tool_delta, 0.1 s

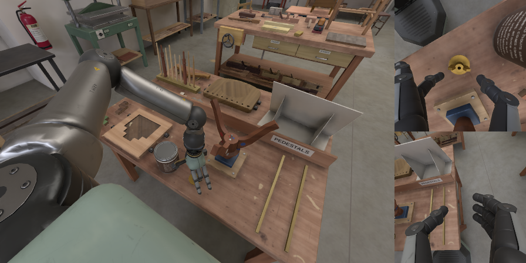R 553 395 96, 31 71 64, 81 15 -56, 48, tips 0 -33 145, 23 32 147, 0 32 147, -23 32 147. L -13 665 369, -1 100 1, -43 -1 90, 63, tips 0 42 145, 23 -97 134, 0 -39 147, -23 -99 133. Base. Head 33 48. Camera 1520, 0 74 67, 100 0 0

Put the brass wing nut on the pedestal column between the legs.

R500500500500500500501t500499501i500500500m500500500r500500500 L500500524500500500499t500499500i500495495m500500500r500495495 B500500500
